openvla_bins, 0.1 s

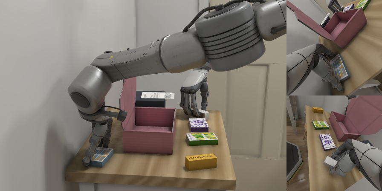R 194 56 1365, 18 95 26, -73 30 -61, 24, tips 15 28 134, 25 67 136, 6 68 135, -11 69 131. L -124 150 1044, -20 93 31, -21 27 -94, 102, tips 9 8 134, 25 -110 136, 6 -110 135, -11 -111 131. Camera 449, 0 -96 -27

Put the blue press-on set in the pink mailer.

128 128 128 128 128 128 19 127 125 128 128 131 127 128 127 128 128 127 128 128 128 128 128 128 128 251 128 128 128 128 128 128 128 128 128 128 128 128
